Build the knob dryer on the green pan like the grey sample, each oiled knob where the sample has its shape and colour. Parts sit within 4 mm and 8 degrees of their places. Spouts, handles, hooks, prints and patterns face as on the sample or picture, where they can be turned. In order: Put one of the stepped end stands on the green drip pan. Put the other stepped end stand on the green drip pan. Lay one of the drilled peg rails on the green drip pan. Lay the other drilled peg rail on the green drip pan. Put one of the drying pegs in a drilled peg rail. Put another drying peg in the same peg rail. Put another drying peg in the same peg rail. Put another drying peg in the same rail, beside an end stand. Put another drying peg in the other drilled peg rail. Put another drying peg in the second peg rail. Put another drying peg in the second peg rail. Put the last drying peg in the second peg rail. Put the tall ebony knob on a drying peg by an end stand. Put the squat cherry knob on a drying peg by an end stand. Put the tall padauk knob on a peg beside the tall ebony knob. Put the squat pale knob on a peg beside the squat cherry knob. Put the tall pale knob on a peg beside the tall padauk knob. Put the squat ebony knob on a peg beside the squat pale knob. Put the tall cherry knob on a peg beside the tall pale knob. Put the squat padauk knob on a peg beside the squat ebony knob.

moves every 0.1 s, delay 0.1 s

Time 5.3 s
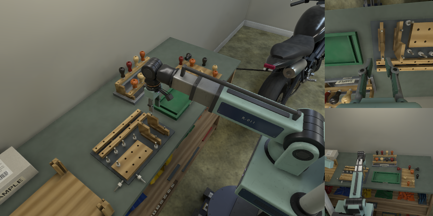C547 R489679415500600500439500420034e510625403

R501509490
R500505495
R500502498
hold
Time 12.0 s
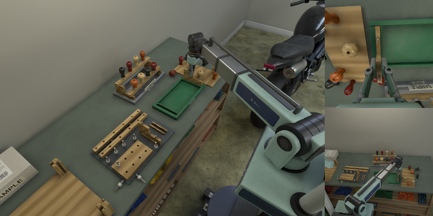C547 R545695506499600501442500419011e555638483

R500506500
R500506500
hold
hold
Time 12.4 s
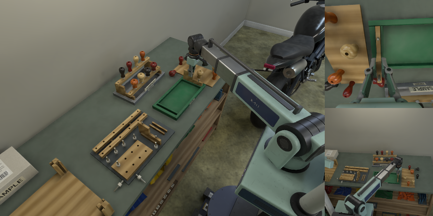C547 R544697506499600501442500419011e555640483

R500500500
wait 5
R500500500500500500517
hold
hold
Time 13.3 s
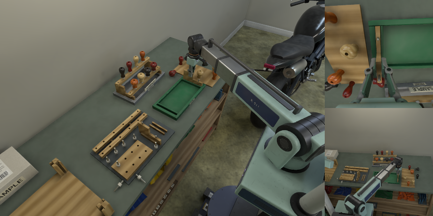C547 R544697506500600501442500419011e555640483

hold
hold
hold
hold
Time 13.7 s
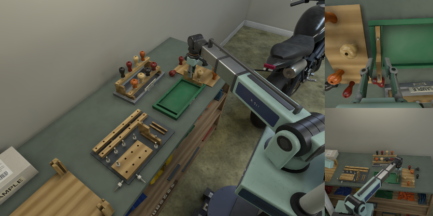C547 R544697506500600501442500419028e555640483

hold
hold
R500488499
R498476496
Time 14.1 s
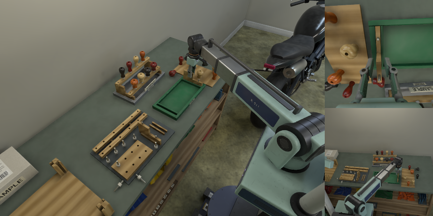C547 R544697506500600501442500419028e555640483

R491464484
R482461469500500500506
R472466454
R466476444
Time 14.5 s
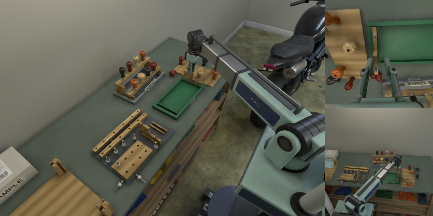C547 R542688502500600501441500419028e553632480

R462485438
R461492436
R460495434499501500500
R460497434
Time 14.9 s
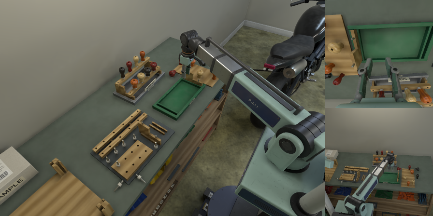C547 R531681484500600501442501419034e544627463

R460497434
R460497434
R460498434
R460498434
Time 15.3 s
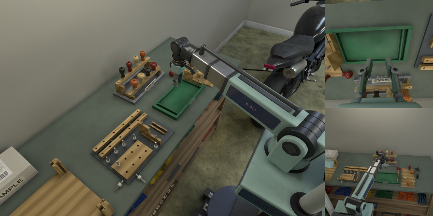C547 R518680463500600501441501419034e534626444

R460498434
R460497434500501501500
R460497434
R461497434
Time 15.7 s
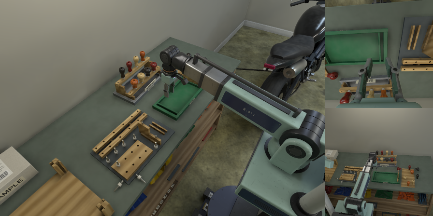C547 R505680443500600501441501419034e524625426

R460498434499500500500
R460499434
R460501434
R462503436499501500500
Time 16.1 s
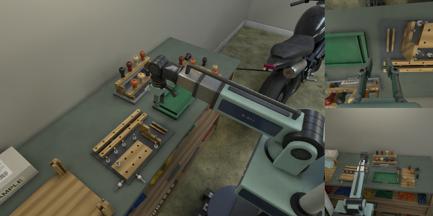C547 R493679422500600501440501420034e514625409

R467507444
R473510454
R481513469
R488513481
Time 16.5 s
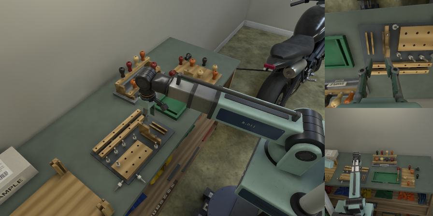C547 R482681403500600501439501420034e504626394

R494510491
R498506496
hold
hold
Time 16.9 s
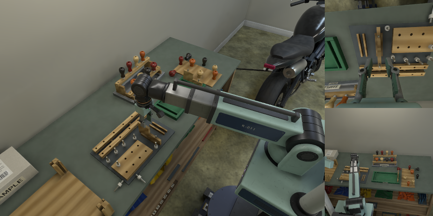C547 R479684399500600500439500420034e502629390

hold
R500509500
R500518500
R500527500
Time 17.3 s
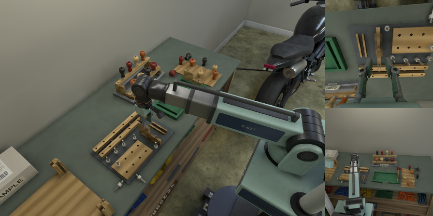C547 R479685398500600500439500420034e502630390

R500529500
R500526500
R500520500
R500512500
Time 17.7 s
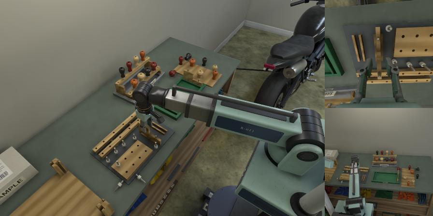C547 R479694398500600500439500420034e502637390

hold
hold
R500501500500500500466
hold
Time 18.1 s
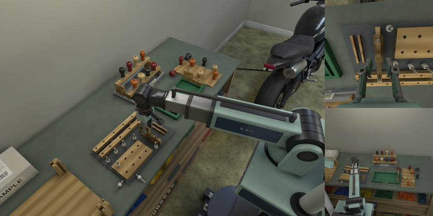C547 R479696398500600500439500420034e502639390

hold
hold
hold
hold
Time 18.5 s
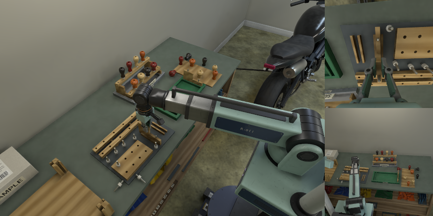C547 R479696398500600500439500420011e502639390

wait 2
R500488500
R501477503
R508468516
R516468533500499500500
R524474550
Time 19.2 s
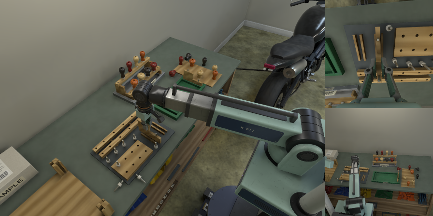C547 R479691399500600500439500420011e502635391

R529481561500499500500
R531488566
R532493569501499500500
R533498569
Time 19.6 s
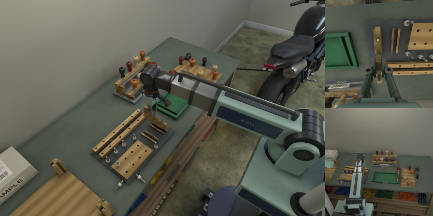C547 R487684417500600499440499420011e509629405

R532502567
R528508558500499500500
R522513547
R514517531
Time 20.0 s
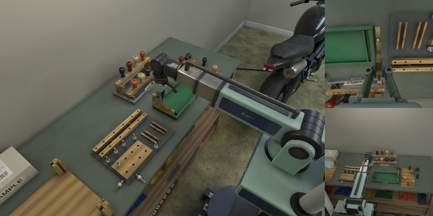C547 R497684438500600500441499419011e517629423

R508517517
R504512507
hold
R500502500
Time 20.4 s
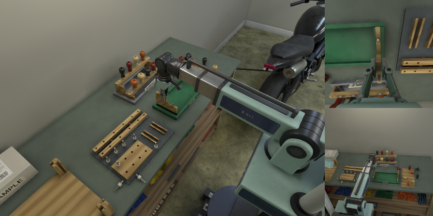C547 R501689445500600499441499419011e520633430

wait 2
R500500500
hold
R500502500
R501504499501500500500
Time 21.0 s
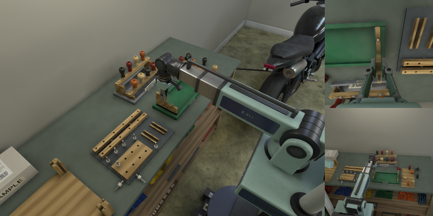C547 R501690445500600500441499419011e520634430

R501505499
R501506499
R500506500
R500507500
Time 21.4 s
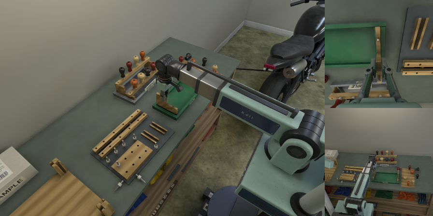C547 R501692445500600501441500419011e521635429

R500507500
R500507500
R500506500
R500506500
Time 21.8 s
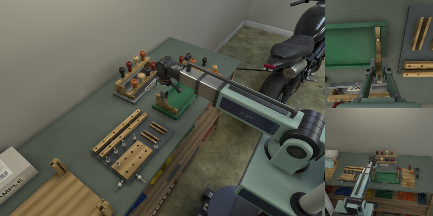C547 R501694445500600501441500419011e520637429

R500506500
R500507500
R500507500
R500506500
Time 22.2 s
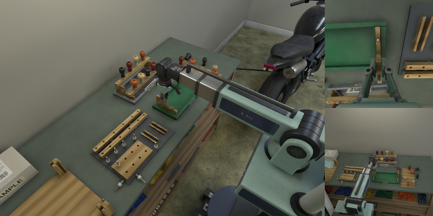C547 R501696445500600501441500419011e520638429

R500504500
hold
hold
R500501500500499500517
hold
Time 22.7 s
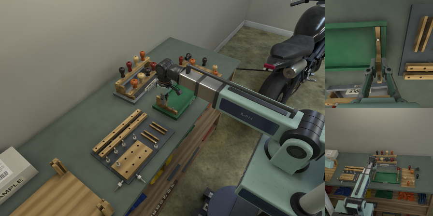C547 R501697445500600500441500419011e520640429

hold
R500501500500500500500
hold
hold
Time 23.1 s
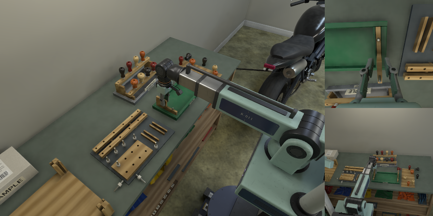C547 R501697445500600500442500419028e520640429

hold
hold
R500489500500498500500
R500476499500495500500
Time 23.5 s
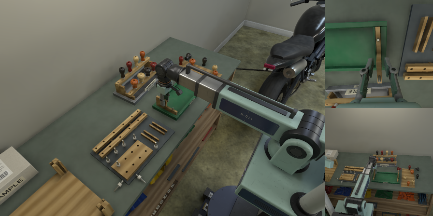C547 R501697445500600500442500419028e520640429

R496460497500486500500
R490450493500477500505
R477450486500470500500
R464458478500467500500
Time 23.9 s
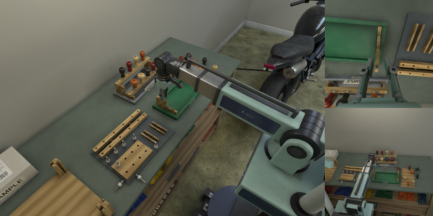C547 R499685444500600500455500410030e519632428

R453476470500465500500
R446494466500464500500
R443509464500464500500
R442519464500464500500
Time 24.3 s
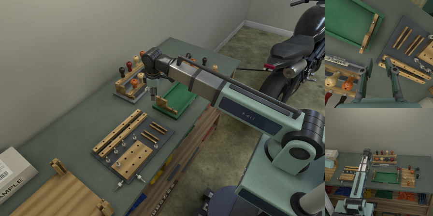C547 R485678435500600500492500400033e508623422

R442523464500464500500
R443526464500464500500
R444526464499464500500
R444527464499465500500
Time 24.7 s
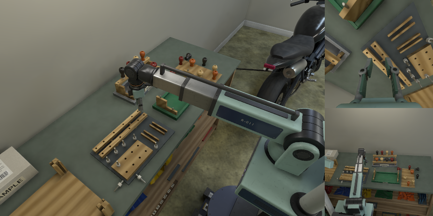C547 R467685424500600501531501405033e491629413

R445527465499465500500
R447527466500466501500
R454525470500470501500
R463522476500475501500
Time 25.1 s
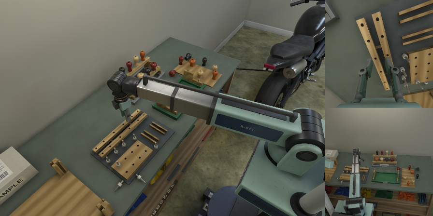C547 R449693413500600500564500423033e474636405

R473518483500482500500
R483514489500488500500
R491509494500493500500
hold
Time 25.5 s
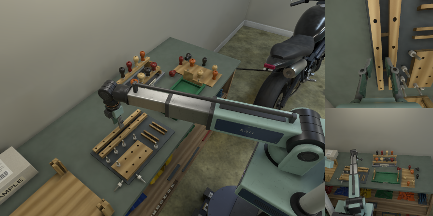C547 R441699407500600500578500438033e465641399

hold
hold
hold
R499507500
R499515500
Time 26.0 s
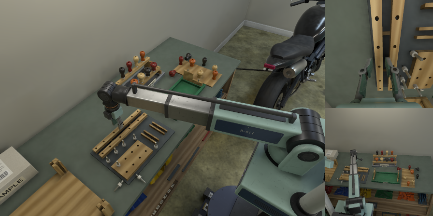C547 R440700407500600500580500439033e464642399

R499522500
R500523500
R500520500
R500515500
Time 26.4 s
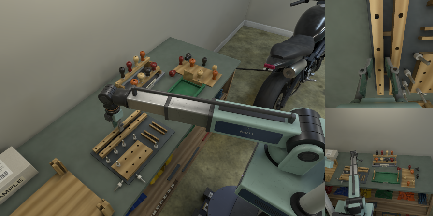C547 R440705407500600500579500439033e464647399

hold
R500505500
hold
R500501500500500500467
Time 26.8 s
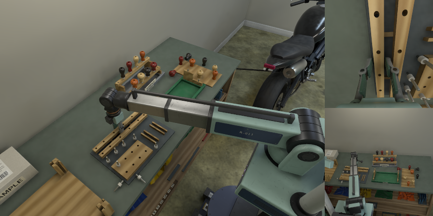C547 R440709407500600500579500439033e464650399

hold
hold
hold
hold
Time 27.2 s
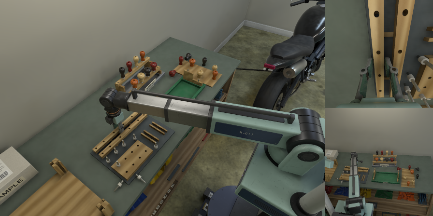C547 R440709407500600500579500439023e464650399

hold
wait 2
R501488501
R503475502
R510460509
